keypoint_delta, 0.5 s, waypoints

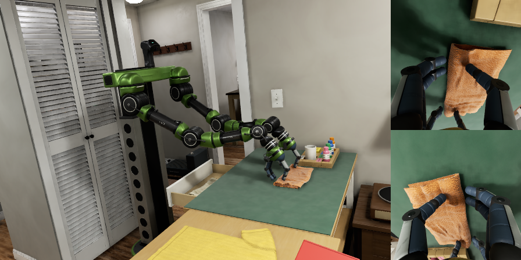R 332 584 1373, 5 100 -4, -75 7 66, 36, tips 0 -27 145, 12 26 146, -12 26 146. L 430 584 1513, 5 100 -3, 85 -6 -53, 36, tips 0 27 145, 12 -26 146, -12 -26 146. Base. Camera 1437, -3 22 98, 99 12 0

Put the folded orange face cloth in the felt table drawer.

R501512499504500497497500503t500500500i500500500m500500500 L501510500503499497496500502t500500500i500500500m500499500 B500500500
